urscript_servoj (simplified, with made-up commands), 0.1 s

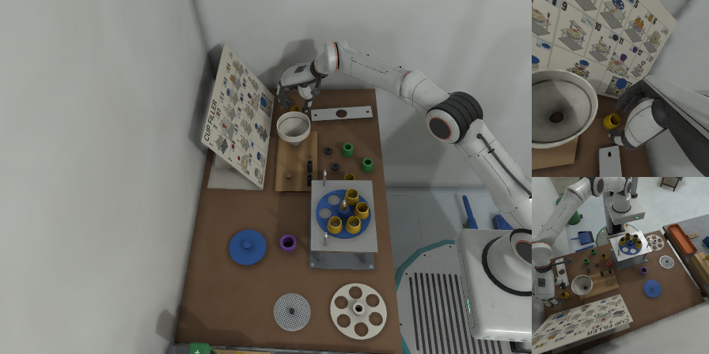R joints 48 57 47 8 49 -48, 682 -572 59, 1 0 -100, 91 -41 1, 50, tips 21 31 177, 34 102 178, 9 102 178, -14 57 94, -31 55 84. Torso joints 376. Base. Camera 596 445 1173, 13 -53 -84, -99 -8 -10
servoj([0.8318, 0.9963, 0.8286, 0.1430, 0.8613, -0.8294])
rq_move(162)
set_thumb([0.021, 0.031, 0.177])
set_index([0.034, 0.102, 0.178])
set_middle([0.009, 0.102, 0.178])
set_ring([-0.014, 0.057, 0.094])
set_little([-0.031, 0.055, 0.084])
set_torso([0.376])
set_base([0.000, 0.000, 0.0000])

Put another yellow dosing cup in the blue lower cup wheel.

servoj([0.8305, 1.0129, 0.8385, 0.1608, 0.8327, -0.8338])
rq_move(177)
set_thumb([0.021, 0.034, 0.177])
set_index([0.034, 0.098, 0.178])
set_middle([0.009, 0.098, 0.178])
set_ring([-0.014, 0.057, 0.093])
set_little([-0.030, 0.055, 0.084])
set_base([0.000, 0.000, 0.0005])
